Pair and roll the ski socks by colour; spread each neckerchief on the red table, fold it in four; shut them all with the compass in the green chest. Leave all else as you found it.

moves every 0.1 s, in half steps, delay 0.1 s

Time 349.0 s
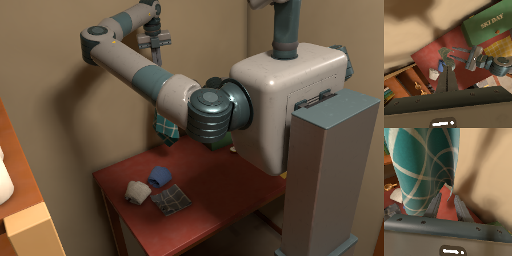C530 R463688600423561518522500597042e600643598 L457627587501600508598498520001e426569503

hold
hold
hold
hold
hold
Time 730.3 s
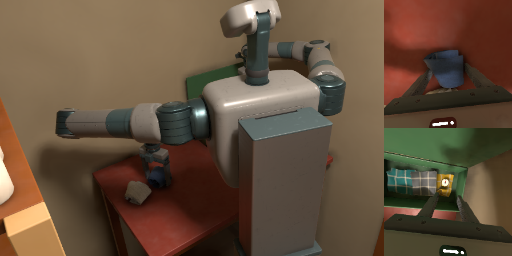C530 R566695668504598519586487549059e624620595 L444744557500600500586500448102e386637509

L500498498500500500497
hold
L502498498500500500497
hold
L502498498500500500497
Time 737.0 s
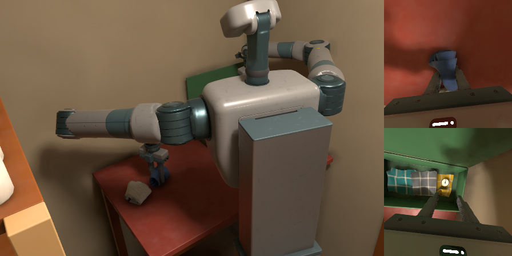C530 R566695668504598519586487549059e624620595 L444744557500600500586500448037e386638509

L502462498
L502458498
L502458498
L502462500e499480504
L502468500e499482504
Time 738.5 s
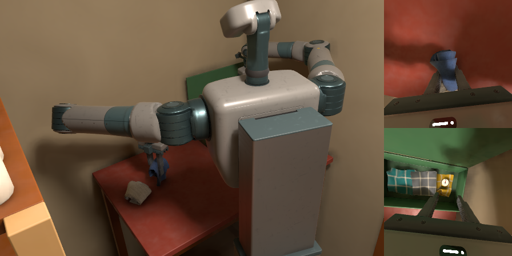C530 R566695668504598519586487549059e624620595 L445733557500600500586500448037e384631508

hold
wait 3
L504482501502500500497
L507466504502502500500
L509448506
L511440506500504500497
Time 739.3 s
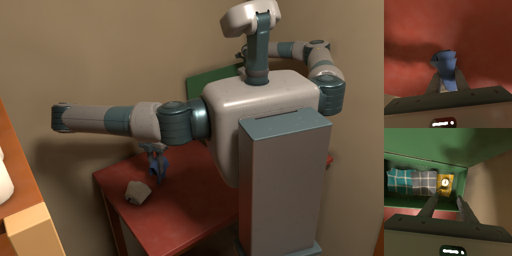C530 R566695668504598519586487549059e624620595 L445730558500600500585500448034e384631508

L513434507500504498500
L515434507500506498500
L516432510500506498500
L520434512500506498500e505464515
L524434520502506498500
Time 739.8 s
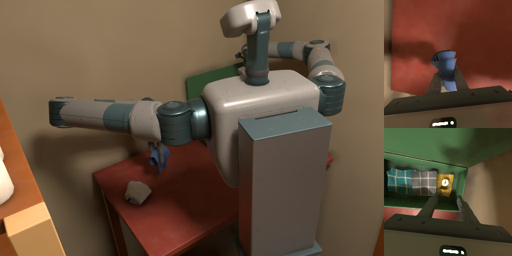C530 R566695668504598519586487549059e624620595 L447719559501600501584500445031e383625508

L529434525502508498500
L538432535502508498500
L546430545504510499500
L552432552504510499500
L557436559506512499500
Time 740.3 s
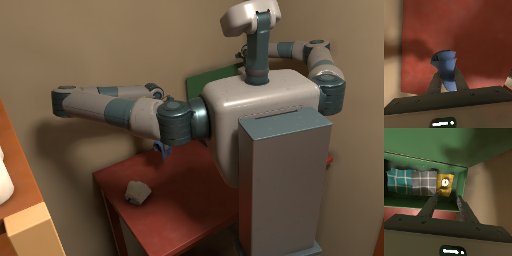C530 R566695668504598519586487549059e624620595 L455704567502600503580500440031e386618514

L560446562506512499500
L562456565507512497500e544476563
L562468565507512497500
L563476567507512497500
L566480572507512497500
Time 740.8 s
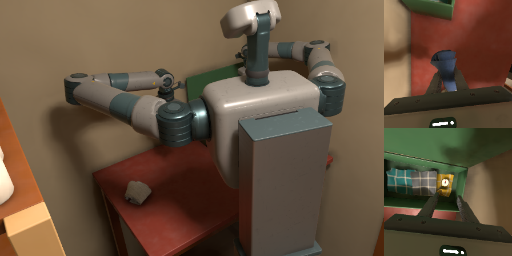C530 R566696668504598519586487549059e624620595 L466694580504600507575501434031e394613526

L568484574509512496500
L571486577509512496500
L573488579509512496500
L572490581509512496500e568502564
L574490584509512496500
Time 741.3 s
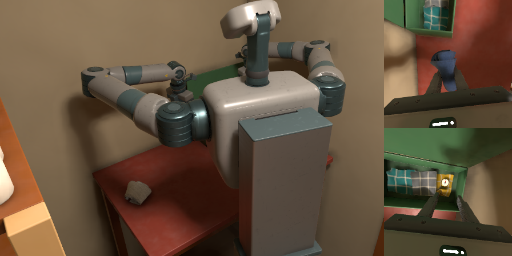C530 R566695668504598519586487549059e624620595 L481691596507599511569503427031e405612539

L572492585509512496500
L572496585509512496500
L569500589509512496500
L570502593511514498500
L571504597511514496500
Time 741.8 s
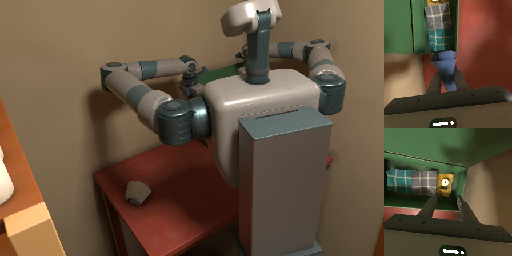C530 R566696668504598519586487549059e624619595 L494691612511598514563505423031e420613551

L573508600513514497500
L569512599513514497500
L565512596513514499500
L555510586511512498500
L544508569509510498500
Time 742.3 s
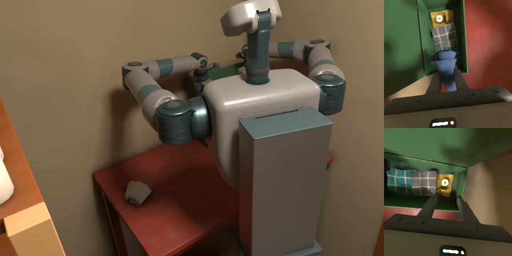C530 R566696668504598519586487549059e624619595 L508693633514597520555509417031e437618561

L528504543
hold
L503498505
hold
L498498498502500500500
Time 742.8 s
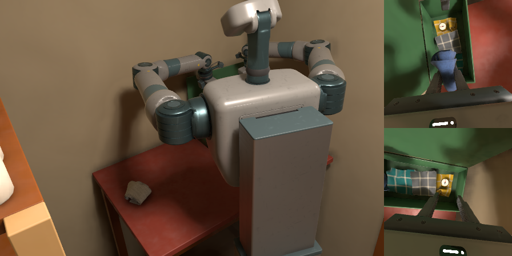C530 R566696668504598519586487549059e624619595 L515694643516596522551511415031e446620564

hold
hold
hold
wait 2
R498480498 L502500502502500500500
R496464501498500500500 L507502508
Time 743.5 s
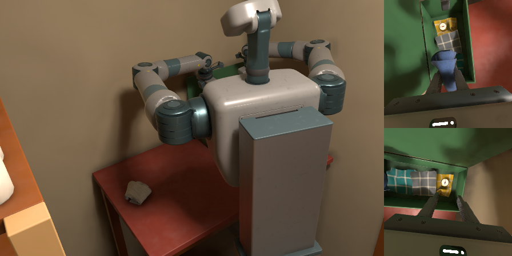C530 R566696668504598519586487549059e624619595 L515694643516596523551512415031e446620564

R495444503 L512506513504500501500
R495436505496500499500 L515506516504500501500
R494428507 L516508520506500501500
R492422507496500499500 L520510523506500499500
R492418507496500499500 L521514525506500499500
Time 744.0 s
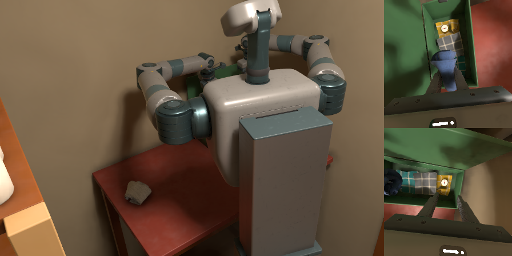C530 R566686670504598518586488549059e622615595 L517696646515596525551514415031e450621565

R492418507496500499500 L525520528508498500500
R492416507496500499500 L530526533508498502500
R492416507496500499500 L533534538508498502500
R492418507496500499500 L535540538508500502500
R492422507 L535544536508500500500
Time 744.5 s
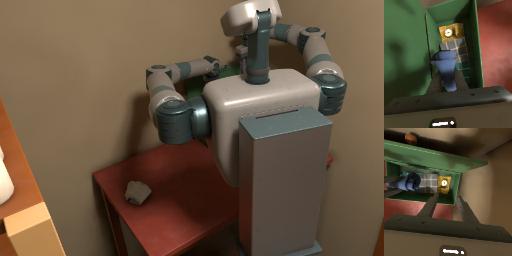C530 R564668672504599514586489550059e617607596 L523701654514595529552518417031e459625567

R493428505496500499500 L530544533510500500500
R493434505 L525546528
R493442503 L518546522508500502500
R495454503498500498500 L515546516506500499500
R498468500 L512546511506500499500
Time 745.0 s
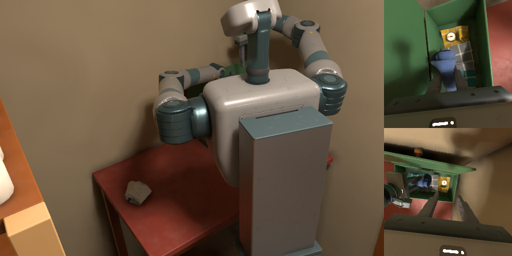C530 R563654674504599512586490550059e610599596 L529712660514593534552522417031e471632568

L508546510
L505546507
L503544503
L505538497
L504534491500500498500
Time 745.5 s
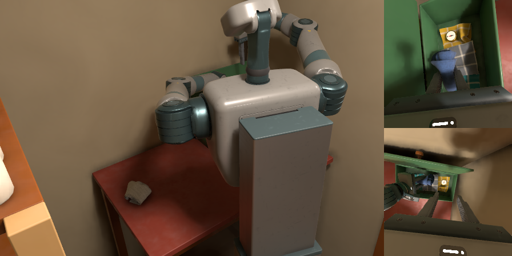C530 R563652674505599512586490550059e608597596 L531721663514592535552523418031e477639568

L503530486498500498500
L504528482495502495500
L507526479493502494500
L509524479493502494500
L509524479493502494500
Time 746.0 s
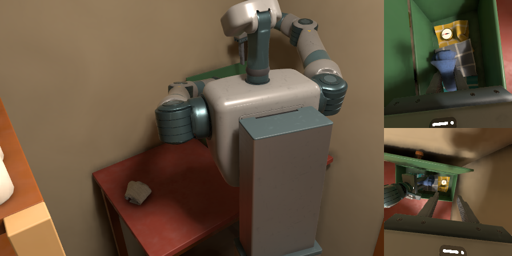C530 R563652674505599512586490550059e608597596 L532728661517593533552520417031e479643567

L509526479491502494500
L507524479491502494500
L507524479491502494500
L506520481493500494500
L503516484495500497500
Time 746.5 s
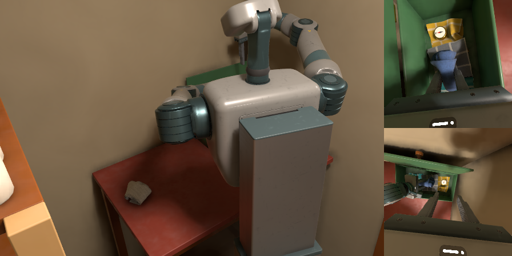C530 R563652674505599512586490550059e608597596 L534734657521594527551512415031e482647566

L503508488
hold
hold
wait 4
R497496495 L496494491
R495496495
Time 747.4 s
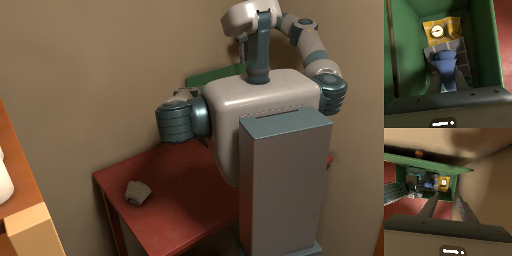C530 R563652674505599512586490550059e608597596 L535736656522594525552510415031e484649565

hold
hold
hold
L497494493500500500509
hold
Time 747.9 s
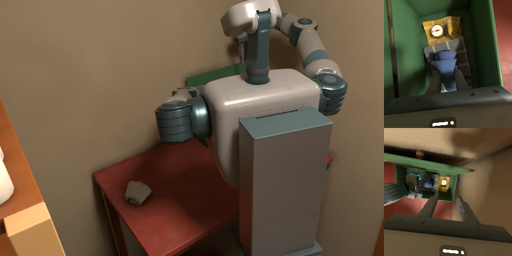C530 R563652674505599512586490550059e608597596 L535736656522594525552510415031e483649565

R499498496 L497494495498500498512
hold
L499496496498500498515
hold
L499496494500500500513
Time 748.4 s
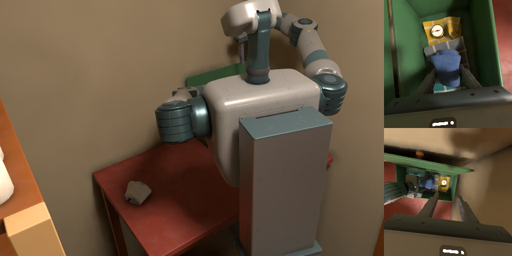C530 R563652674505599512586490550059e608597596 L534736656523594524552509415068e483649565

hold
L497494495500502500511
hold
L497492495498500500507
hold
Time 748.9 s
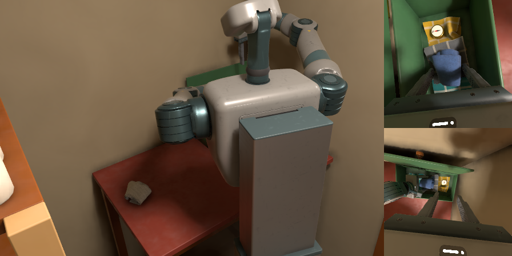C530 R563652674505599512586490550059e608597596 L534735656523594523551509414099e484648565

L497490495
L495482495
L493472492502500500504
L488456489
L485442486
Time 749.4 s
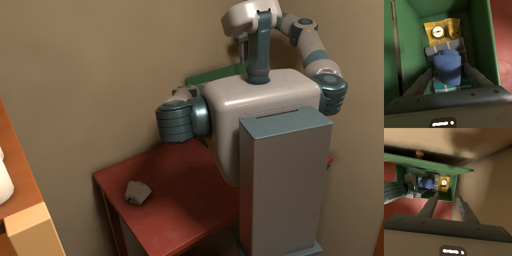C530 R563652674505599512586490550059e608597596 L534733656523595523552508415103e483647565

L479430483
L479424483498500498504
L476420480498500500500
L470418477498500502500
L465414472497500503500
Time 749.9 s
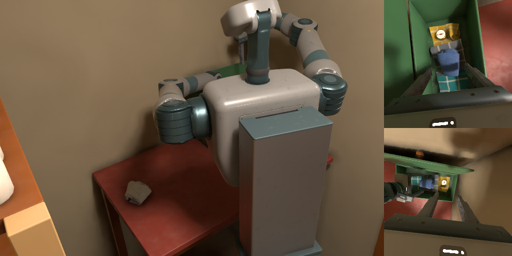C530 R563652674505599512586490550059e608597596 L530719653523595523552508415107e470639567

L462412469497500505503
L464418470497500505500
L469432473497500505500
L480456481
L490476490
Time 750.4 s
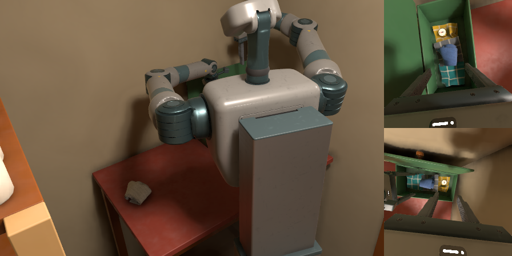C530 R563652674505599512586490550059e608597596 L523703648519596522552509415110e458628567

hold
hold
hold
hold
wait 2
L500500498
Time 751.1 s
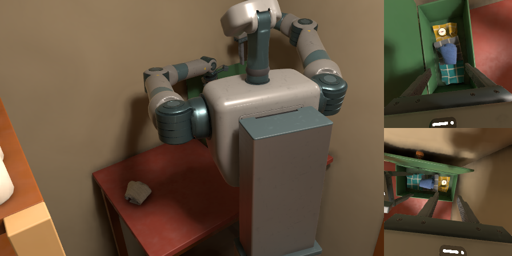C530 R563652674505599512586490550059e608597596 L523701648519596521552509415110e456627567

hold
hold
L498498498
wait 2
L483492482498498502503
L466486466495496503506
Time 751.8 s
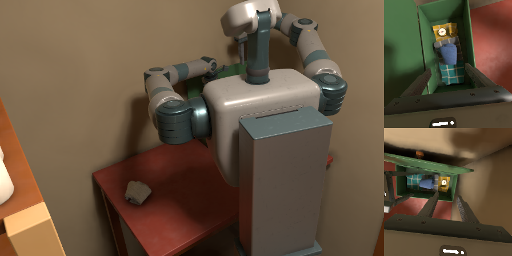C530 R563652674505599512586490550059e608597596 L523702648519596521551509415110e457627567

L449478450493494503500
L441474442491494504500e438476483
L434472435491494504500e434472482
L431474432489492504505
L430480427489492506500
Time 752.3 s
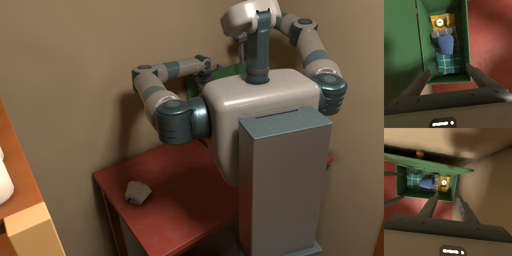C530 R562652674505599512586490550059e608597596 L512698638516597518555506417121e446623564

L428484425489490506500
L427492421489490506500
L426496416489488506500
L425498410487488505500
L424500406487488505504
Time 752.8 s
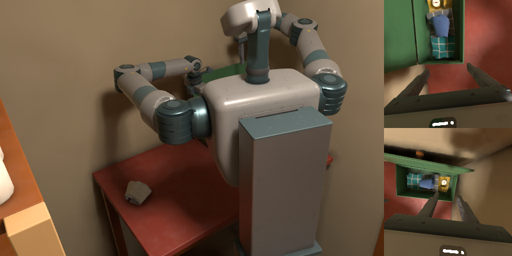C530 R563652674505599512586490550059e608597596 L499696624512599512560503420121e430618557

L423502402486488507500
L422504397486488507500
Re483504502 L423504393484486507500e435488451
L423504393484486507500
L420504395486486507500
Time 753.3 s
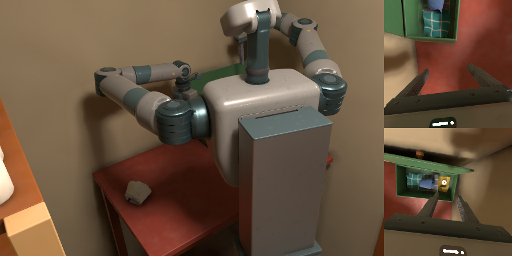C530 R562652674505599512586490550059e608597596 L482696602506600503568498426125e415616547

L422504395486486509500
L424506400488486508500
L425506404488488508500
L424510408488488508500
L423512410488488508500
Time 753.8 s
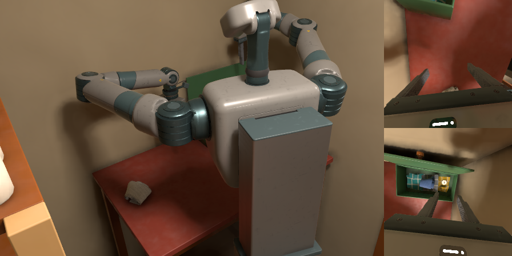C530 R562652674505599512586490550059e607597596 L466698582501600496575496433125e401615535

L423516412488488510500
L423520412488488510500e452506436
L423524412490490510500e455504435
L423528412490490508500e456506431
L424530416492490509500
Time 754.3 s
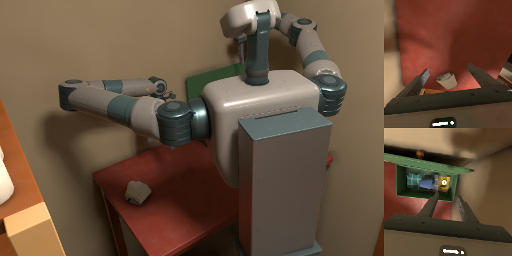C530 R562652674505599512586490550059e607597596 L450702564496599488580496440125e390616521

L428532419492490509500
L431534424492490509500
L435536431492490509500
L442534438494492507500
L448534448495494505500
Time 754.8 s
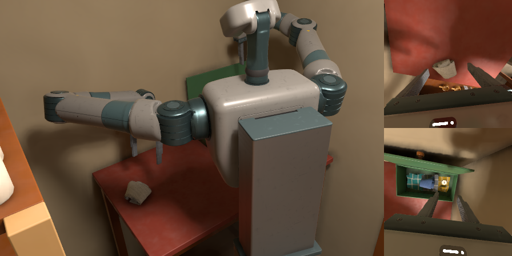C530 R562652674505599512586490550059e607597596 L436709549491598482584498446125e382619506

L456534456497494505500
L461536461
L466536466499494504500
L470538469
L475534474500496502500
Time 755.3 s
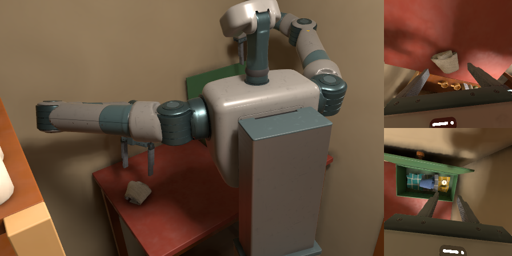C530 R562652674505599512586490550059e607597596 L427716541489597480586499449125e378622496

L480528479
L488516487500498502500
L495508493
Le501496506
hold
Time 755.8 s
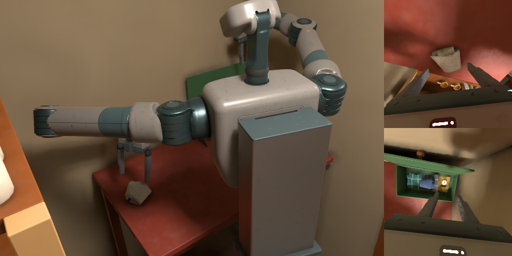C530 R562652674505599512586490550059e607597596 L423722537489597480587500451125e377624492

hold
hold
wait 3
L504498501
hold
L504498501
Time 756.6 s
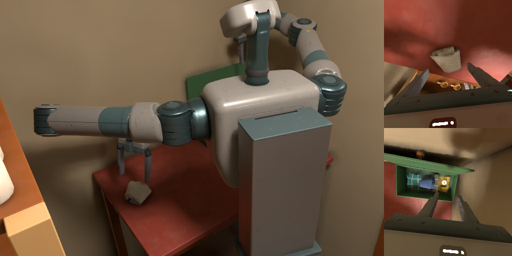C530 R562652674505599512586490550059e607597596 L423722537489597480587500451125e377624492

hold
hold
L501510496502498500500
L502522492502494500503
L500536490502492500500
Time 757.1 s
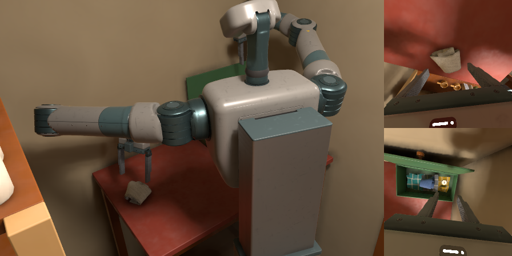C530 R562652674505599512586490550059e607597596 L423722537489597480587500452126e377624493

L499542487502490500500
L498546489502492500500
L498548489502492500500
L500548492
L500548492502496498500
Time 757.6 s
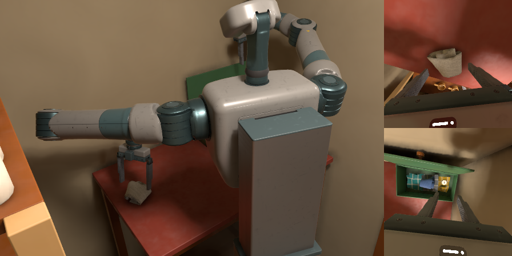C530 R562652674505599512586490550059e607597596 L423731535490597480590501457128e378628492

L500546492e505518507
L499546494502498498500e504514509
L499542496e506516511
L501536496
L501522496
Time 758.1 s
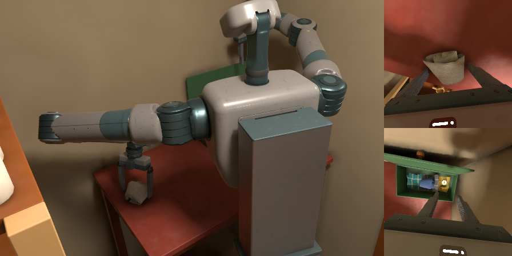C530 R562652674505599512586490550059e607597596 L422742534491598481591500458128e378632493

hold
hold
L502498498500498500500
hold
hold
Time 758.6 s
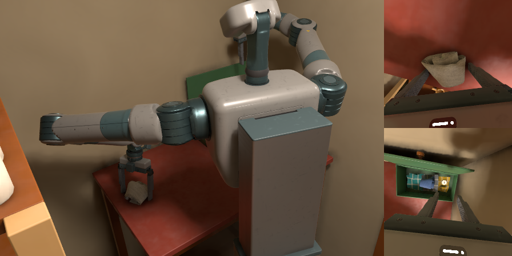C530 R562652674505599512586490550059e607597596 L422744534491598481591500459128e379634494

hold
L500498498500500500497
hold
L500498498500500500497
L502498498500500500497
L502498498500500500497
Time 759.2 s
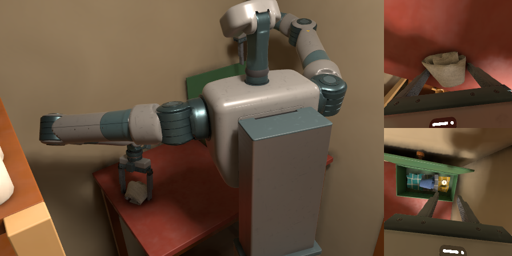C530 R562652674505599512586490550059e607597596 L422744534491598481591500459123e379634493

L502498498500500500497
L502496498500500500497
hold
L502498498502500500497
L500498498
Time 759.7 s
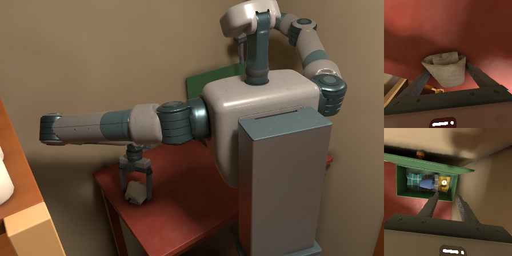C530 R562652674505599512586490550059e607597596 L422744534492598481591500459117e379634493

L500498498500500500497
hold
L502498500500500500497
hold
L502498498500500500497
